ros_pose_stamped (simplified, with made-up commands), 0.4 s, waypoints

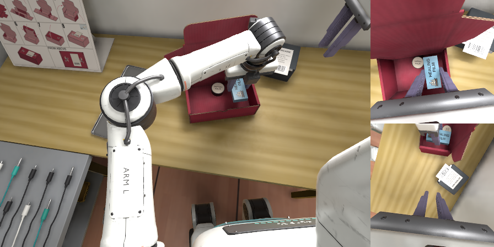R 553 -258 203, 1 0 -100, 100 3 1, 26. L 539 -31 81, 21 0 -98, 3 -100 0, 46. Base. Camera 185 133 643, 39 4 -92, -8 -99 -8
right_pose: {position: {x: 0.5527, y: -0.2583, z: 0.2031}, orientation: {x: 0.695, y: 0.719, z: 0.005, w: 0.006}}
right_gripper: {position: 0.0260}
left_pose: {position: {x: 0.5394, y: -0.0306, z: 0.0810}, orientation: {x: 0.994, y: 0.013, z: 0.105, w: 0.000}}
left_gripper: {position: 0.0456}
base: {forward: 0.0000, left: 0.0000, turn_left: 0.000}

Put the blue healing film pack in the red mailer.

right_pose: {position: {x: 0.5525, y: -0.2581, z: 0.2025}, orientation: {x: 0.697, y: 0.717, z: 0.006, w: 0.007}}
left_pose: {position: {x: 0.5394, y: -0.0306, z: 0.0290}, orientation: {x: 0.994, y: 0.020, z: 0.106, w: -0.001}}
left_gripper: {position: 0.0440}
